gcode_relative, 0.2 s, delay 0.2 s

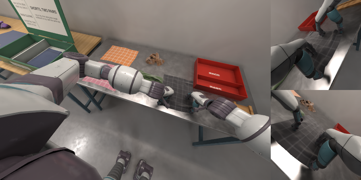R 585 -214 21, 3 0 -100, 94 33 3, 80, tips 21 6 153, 30 107 154, 6 107 154. L 547 -33 21, 2 -1 -100, -88 47 -2, 80, tips 22 -6 153, 30 -107 155, 6 -107 155. Base. Head 24 57. Camera 156 28 670, 49 22 -84, 41 -91 0

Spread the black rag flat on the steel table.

T1 G91 G1 X-1.7 Y0.0 Z-0.1 A0.0 B0.0 C0.0 S91.0
T1 M100 (thumb) -0.1 -1.4 0.0
T1 M100 (index) 0.0 1.7 0.0
T1 M100 (middle) 0.0 1.2 0.0
T2 G91 G1 X-1.0 Y0.3 Z-0.1 A0.0 B0.0 C0.0 S90.3
T2 M100 (thumb) -0.2 1.5 0.0
T2 M100 (index) 0.0 -1.1 0.0
T2 M100 (middle) 0.0 -1.1 0.0
